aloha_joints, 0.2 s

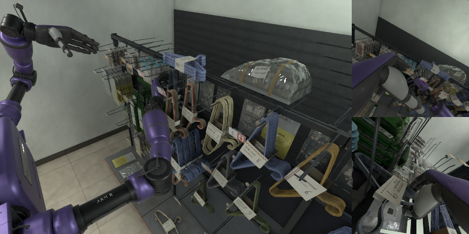R joints 90 9 -88 74 -19 -25 23, 1058 179 1637, 100 7 3, -8 98 20, 72, tips 28 40 217, 37 139 219, 7 139 219, -22 140 212, -48 142 191. L joints 108 67 -38 121 90 -91 111, 560 356 1943, 44 -76 -48, -86 -51 2, 168, tips 26 19 216, 37 -182 218, 7 -183 219, -22 -184 213, -49 -181 180. Torso joints 782. Camera 294 -831 2247, 50 65 -57, 79 -61 0
[1.879, 1.168, -0.657, 2.114, 1.577, -1.596, 1.941, 1.00, 0.026, 0.019, 0.216, 0.037, -0.182, 0.218, 0.007, -0.183, 0.219, -0.022, -0.184, 0.213, -0.049, -0.181, 0.180, 1.568, 0.157, -1.536, 1.288, -0.329, -0.436, 0.408, 0.43, 0.028, 0.040, 0.217, 0.037, 0.139, 0.219, 0.007, 0.139, 0.219, -0.022, 0.140, 0.212, -0.048, 0.142, 0.191, 0.782]

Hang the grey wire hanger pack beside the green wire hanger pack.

[1.879, 1.167, -0.657, 2.114, 1.578, -1.597, 1.941, 1.00, 0.026, 0.019, 0.216, 0.037, -0.182, 0.218, 0.007, -0.183, 0.219, -0.022, -0.184, 0.213, -0.049, -0.181, 0.180, 1.571, 0.158, -1.536, 1.296, -0.322, -0.444, 0.407, 0.33, 0.028, 0.068, 0.211, 0.036, 0.125, 0.218, 0.007, 0.127, 0.217, -0.022, 0.135, 0.213, -0.048, 0.142, 0.191, 0.782]
